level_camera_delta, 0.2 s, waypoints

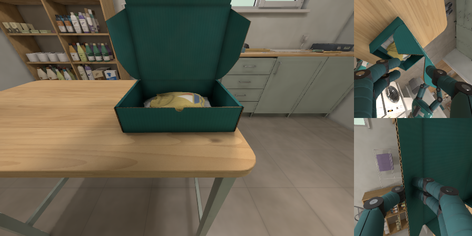R 15 -109 390, -1 37 93, 0 93 -37, 0, tips 0 -11 146, 12 6 146, -12 6 146. L -214 -130 397, 57 81 12, 51 -47 73, 42, tips 0 30 145, 12 -29 147, -12 -29 147. Base. Head 0 34. Camera 218, 0 57 82, 100 0 0

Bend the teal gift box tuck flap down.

R500503505501500500500t500520490i500486494m500488495 L500501500500500500500t500500500i500500500m500500500
